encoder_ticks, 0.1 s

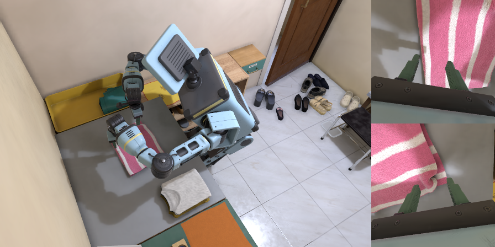R joints 126 19 -81 106 91 -99 77, 465 -33 430, 4 0 -100, 16 -99 1, 56. L joints 128 29 -82 90 93 -97 -26, 566 130 440, 1 -4 -100, -100 -5 -1, 55. Torso joints 275. Base. Camera 478 1008 1754, -17 -57 -80, -97 24 4
3481,2268,1126,3252,3081,926,2925,56,3503,2382,1111,3070,3106,950,1749,55,275,0,0,2048

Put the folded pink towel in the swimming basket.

3480,2241,1126,3249,3082,925,2933,56,3499,2378,1114,3061,3103,941,1639,55,275,0,0,2048
